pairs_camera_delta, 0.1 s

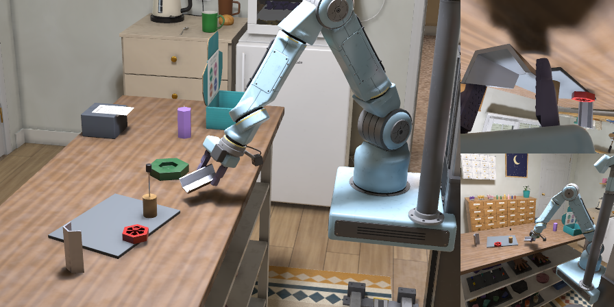R -40 67 1914, -45 84 30, 57 53 -63, 53. Base. Camera 1700, 1 -93 -38

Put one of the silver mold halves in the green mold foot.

position x=-5 y=-6 z=+7 rotation rx=+4.2 ry=-1.9 rz=-1.8 grip=-10
